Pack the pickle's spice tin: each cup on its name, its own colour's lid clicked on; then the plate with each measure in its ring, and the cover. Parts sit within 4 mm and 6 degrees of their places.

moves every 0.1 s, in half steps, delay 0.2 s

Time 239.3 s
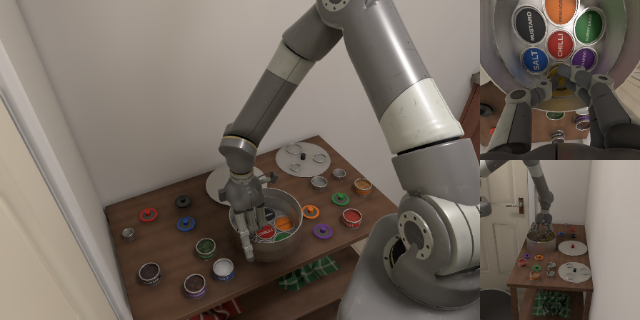C541 R497700418501600493539493408011t500485675i530504674m500519679r470602674e546546410

R499450497502502501500t500496500i500505501m500504500
R490424503502506501500t500495500i500510502m500502499r500512493
R473416510500512500500i500511503m500499499r500516489
R438446520500526500500t500496500i500510503m500499499r500517488
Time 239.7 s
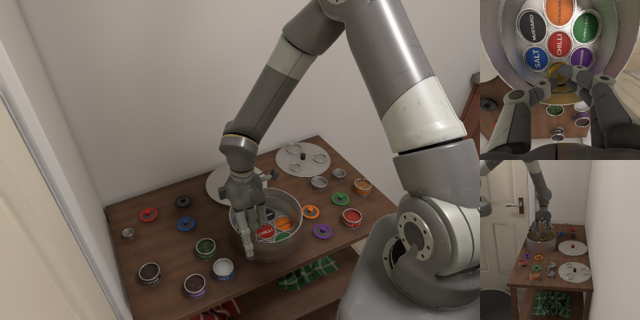C541 R497692418501600497537497407018t500482675i530508674m500523679r470601674e549538404

R406488532500540500500i500507502
R393520538501544498500m500499500r500507494
R395536537503544499500r500505496
R401544533504544501500r500505496
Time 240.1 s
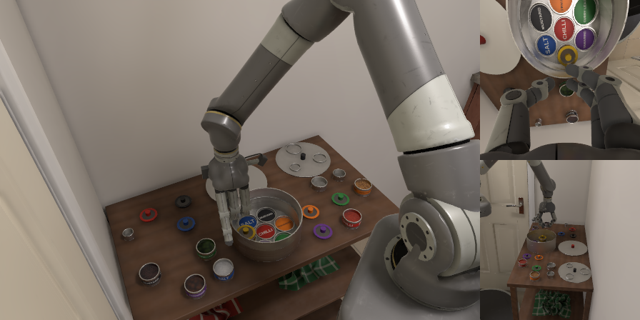C541 R481683423500600497515497401021t500477675i530519678m500522678r470618663e541541404

R408548531504540501500r500508493
R422548527502534501500i500501500r500505496
R437544522502528501500r500503497
R456534516504520501500
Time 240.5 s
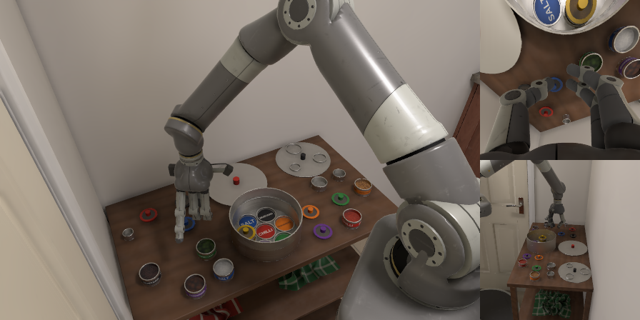C541 R460693430500600499484499401021t500477675i530520678m500522678r470623659e525556406

R473524511504512501500
R487514506
hold
hold
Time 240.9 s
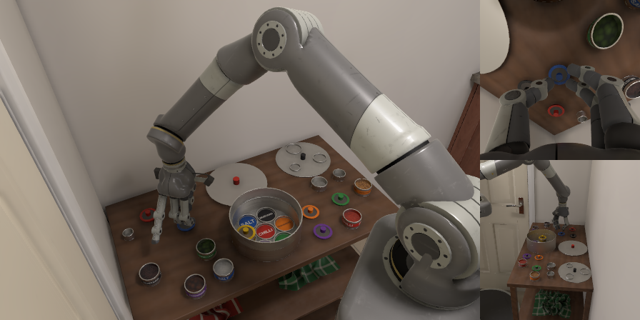C541 R451700433500600500470500404021t500477675i530521678m500521678r470624657e519563406

hold
R500518500
R500536500
R502536501
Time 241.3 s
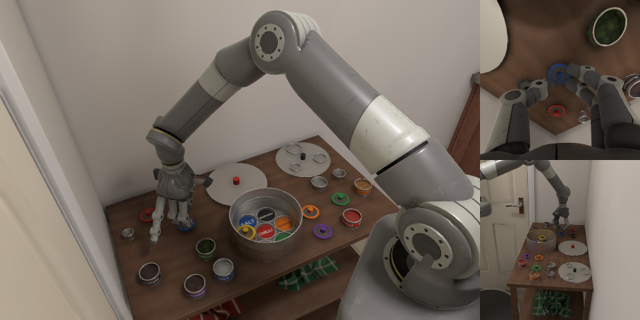C541 R451700433500600500471500404021t500477675i530521678m500521678r470625657e518564406

R502524501t500503500i500497500m500495499
R501512498t500504500i500496500m500494499
R500506500m500494500
Rt500504500i500496500m500496500
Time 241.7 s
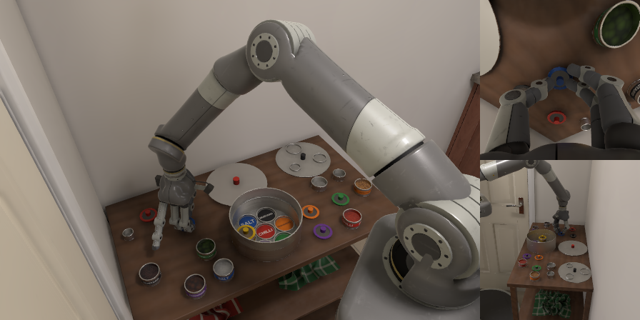C541 R452707433500600500471500404018t500478675i530520678m500519678r470625657e517568407

Rt500499500i500496500m500501500
Rt500504499i500497499m500496498r500498502
R501498498t500509497i500495498m500492497r500493506
R501482496t500513495i500492497m500488496r500493506
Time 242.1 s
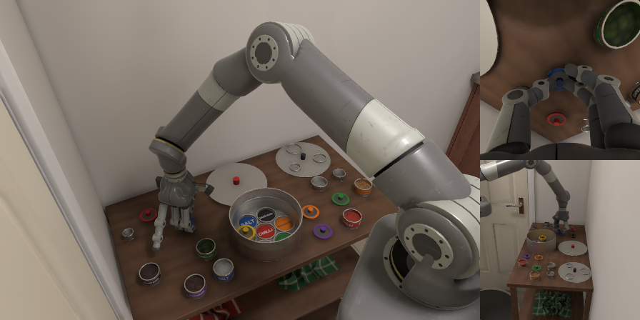C541 R452707433500600500471500404013t500480675i530515678m500517678r470624657e517568407

R508464490r500492506
R528452463501502504500t500512495i500494498m500486495r500492506
R547452434500504506500t500511496m500485495r500492506
R563458414502506507500r500492505
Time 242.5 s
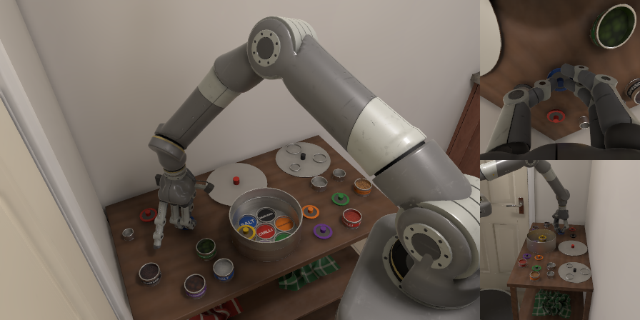C541 R453702431499600500471500404010t500484675i530508675m500517678r470616664e520560405

R569468403501506509500m500484494r500492505
R572478400499506508500r500492505
R573486403500506506500m500483494r500492505
R563494412500504506500r500493504
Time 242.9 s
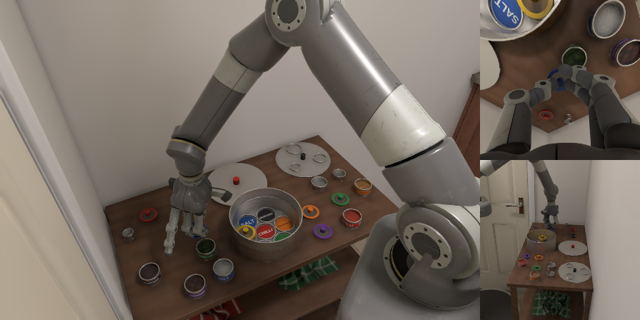C541 R467694412492600502466499406010t500484675i530506674m500518679r470606670e527541395

R552500427500504506500
R540504446
R528506463499502502500
R513506481
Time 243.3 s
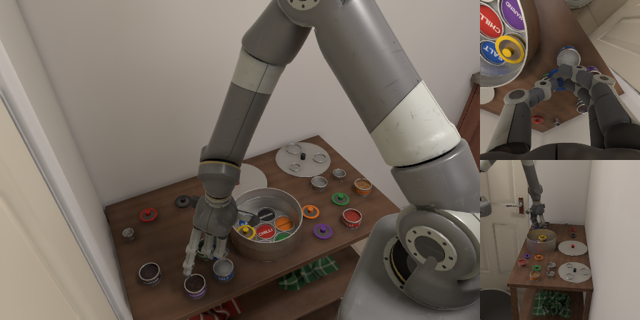C541 R480692394487599503463498407010t500484675i530506674m500517679r470599675e527532383

R504502495i500499500r500498500
hold
Rr500498501
R500502500m500483493r500498501
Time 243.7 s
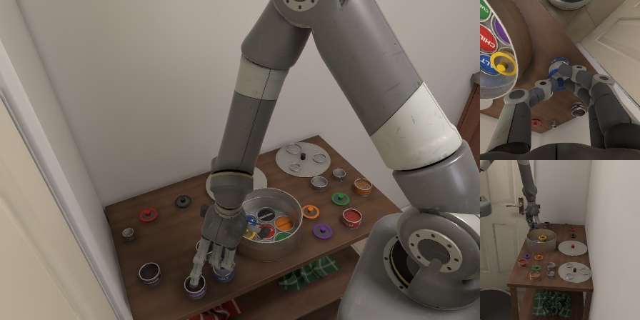C541 R482693391486599503462497407010t500484675i530505674m500517679r470597675e526532381

R501510498
R501520498
R501524498
R500522500
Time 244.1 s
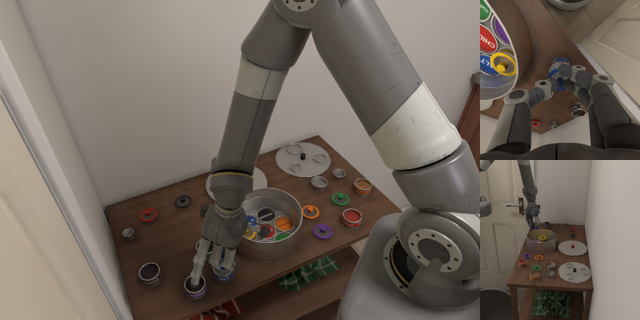C541 R483695391486599503462497407010t500484675i530505674m500517679r470595676e524533381

R501516498
R503510499
R503504499501500498500
R503502499499500496500
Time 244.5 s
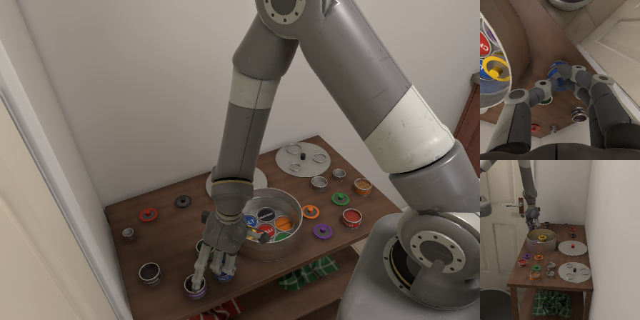C541 R483699390486599503462497407010t500484675i530505674m500517679r470595676e520536381

R500502500497500490500
R497504503494500487500
R496504505495500485500
R495504502494500487500
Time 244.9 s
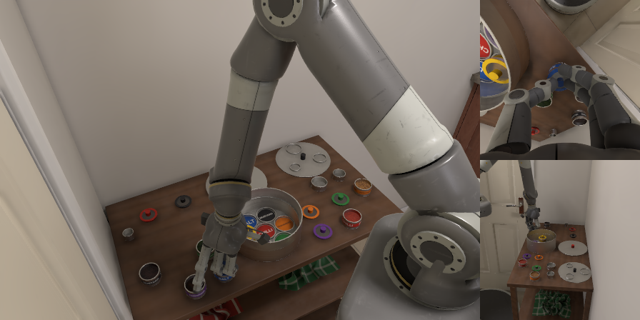C541 R483700391493600501462498407010t500484675i530505674m500517679r470595676e521538385

R496502499496500492500
hold
hold
hold
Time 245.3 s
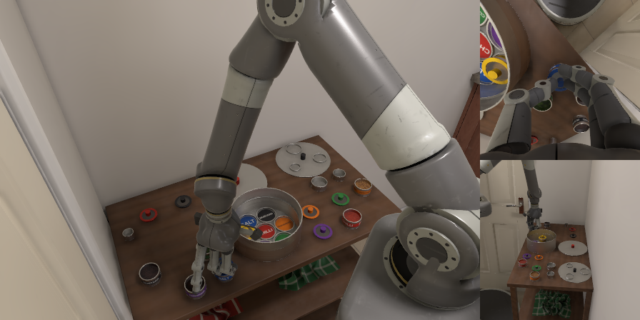C541 R482700391499600498462498407010t500484675i530505674m500517678r470595676e521540388

R500514500
R500524500
R501522498t500512495m500485495
hold
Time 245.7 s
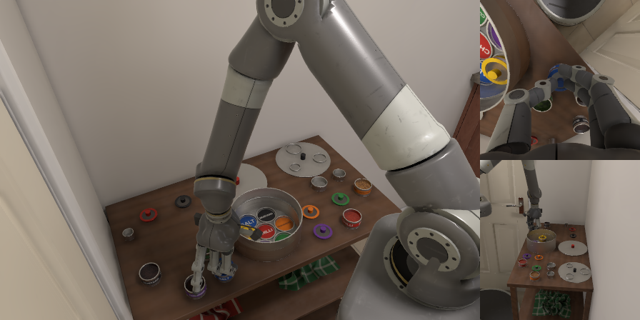C541 R482701391499600498462498407009t500484675i530505674m500517678r470595676e520541388

hold
R501494498
R500464500
R502430507
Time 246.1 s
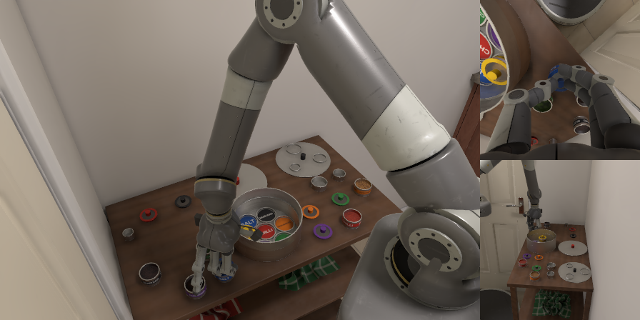C541 R483700391499600498462498407010t500484674i530505674m500518678r470595676e521540388

R510408514499502502500
R517404536499504502500
R523408559499506504500
R533430580500510506500
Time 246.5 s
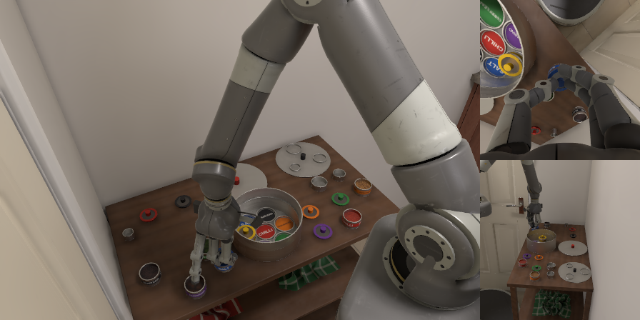C541 R484683395498600499461498408010t500485674i530505674m500518679r470595676e536529386

R542454596500512506500
R543478605500512506500
R542498602502512507500
R539510588502510505500
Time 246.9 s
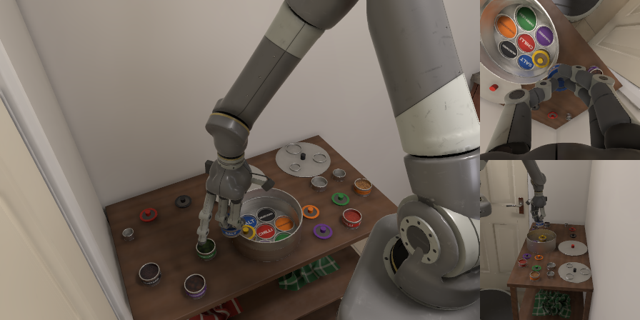C541 R492671415493600499454496411010t500485674i530505674m500518679r470595676e552525389

R531514573502508505500
R522516552502508505500
R515514535
R508508518
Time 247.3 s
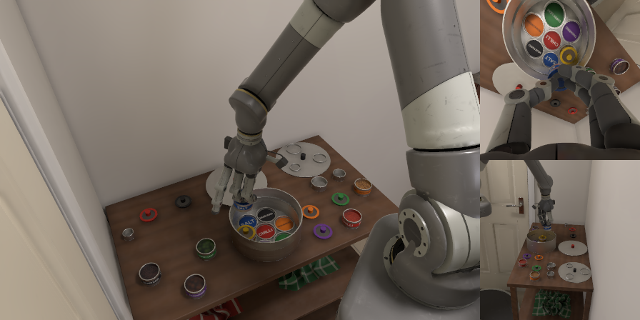C541 R498674430489599500449495414010t500485674i530505674m500518679r470595676e558528396

hold
hold
hold
hold
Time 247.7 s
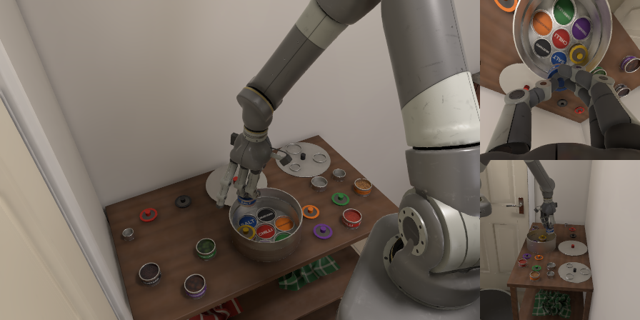C541 R500675433488599501448495415010t500485674i530505674m500518679r470595676e558529397

R498530499499500504500
R498560499497500508500
R499578502
R502578501t500510497m500482494
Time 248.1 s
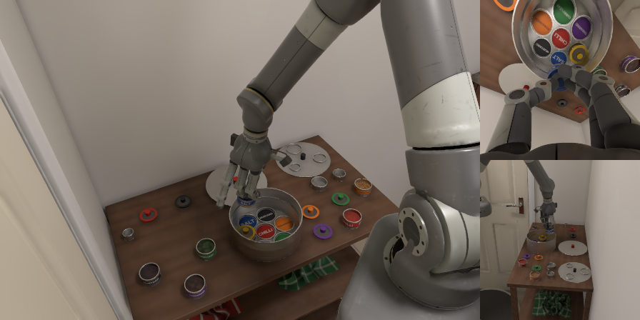C541 R500680433487599500448493415010t500485674i530505674m500518679r470595676e558533402

R501564498
R500546500
R502528501t500512495i500499500
R503514499
